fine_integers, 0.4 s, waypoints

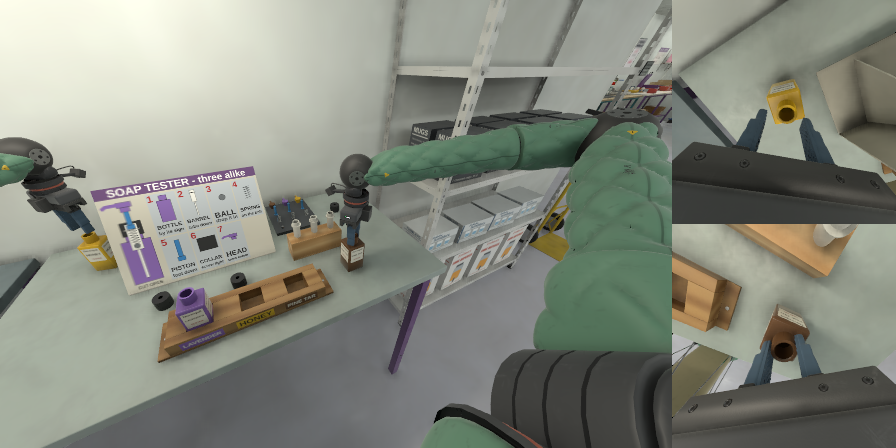R 595 -320 115, -1 0 -100, 65 -76 0, 31. L 945 399 151, 0 0 -100, -64 -77 0, 47. Base. Camera 142 -39 540, 73 -36 -58, -44 -90 0
59496,-32034,11549,-29489,-10803,79,3070,94537,39874,15125,29503,-10710,-53,4701,0,0,0

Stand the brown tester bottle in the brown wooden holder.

59503,-31941,12102,-29429,-10964,-27,2560,94560,39893,15080,29507,-10713,-63,4701,20,-58,0
